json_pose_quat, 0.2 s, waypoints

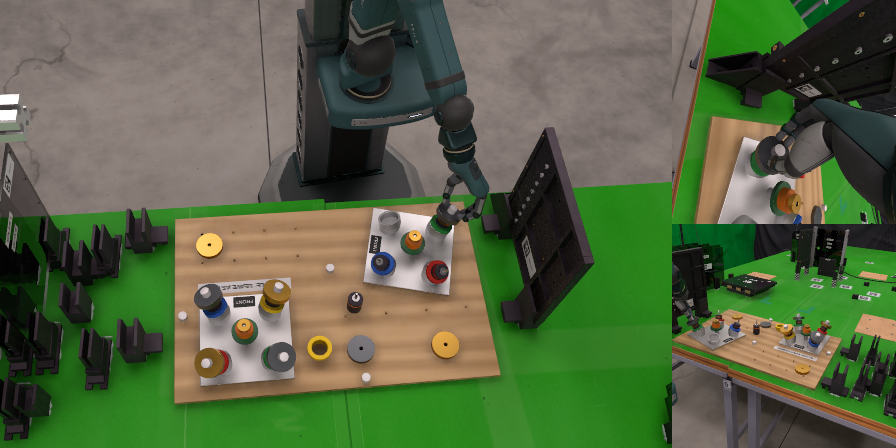R 470 95 108, 11 -32 -94, 75 65 -13, 27, tips 15 26 124, 21 68 126, 4 68 126. Base. Camera 1157 -405 1448, -46 15 -88, 22 97 6
{"arm": {"position": [0.470, 0.095, 0.108], "rotation": [0.119, 0.398, 0.901, -0.127], "gripper": 0.027, "thumb": [0.015, 0.026, 0.124], "index": [0.021, 0.068, 0.126], "middle": [0.004, 0.068, 0.126]}, "base": [0.000, 0.000, 0.000]}

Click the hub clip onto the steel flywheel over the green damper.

{"arm": {"position": [0.468, 0.097, 0.114], "rotation": [0.117, 0.396, 0.902, -0.126], "gripper": 0.026}}
